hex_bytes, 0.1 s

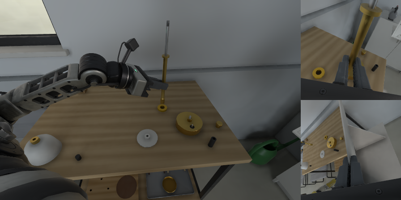R 616 90 58, -41 65 64, 87 49 5, 3. L 40 221 353, 83 42 36, 40 -1 -92, 11. Base. Head 31 39. Camera 1242, 0 63 78, 100 0 0

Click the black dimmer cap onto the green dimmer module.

800800800800800800FFF800800800800800800FFF80080081F800800
